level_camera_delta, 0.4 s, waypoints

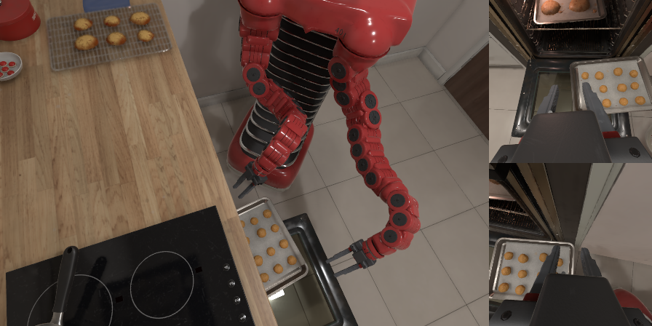R 68 1005 361, -47 84 -29, -46 5 89, 34. L 402 1002 88, -60 74 -30, -45 0 89, 39. Camera 1382, 8 90 43, 100 -9 0

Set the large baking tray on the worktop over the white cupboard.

R500605500 L500605501500500500500
